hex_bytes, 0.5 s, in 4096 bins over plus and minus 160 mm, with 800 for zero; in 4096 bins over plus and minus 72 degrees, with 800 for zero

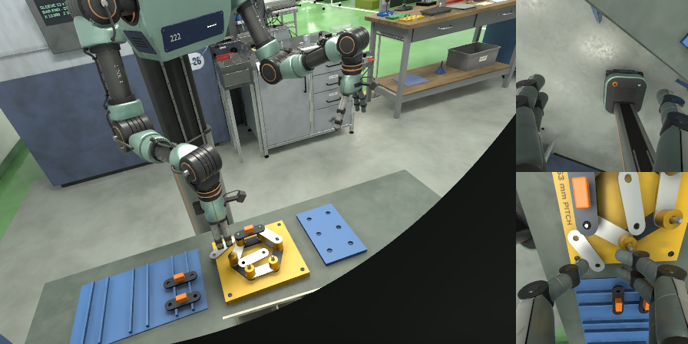R -176 588 551, 0 100 0, 29 0 -96, 30, tips 0 -24 146, 12 23 146, -12 23 146. L 241 471 916, 0 100 0, -67 0 -74, 126, tips 0 75 145, 12 -74 147, -12 -74 147. Base. Camera 680, -8 58 81, 99 14 0

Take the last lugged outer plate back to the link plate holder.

B4674D743800800800C1C8008008008008008008008008007FE7FB801800800800000800800800800800800800800800800800800
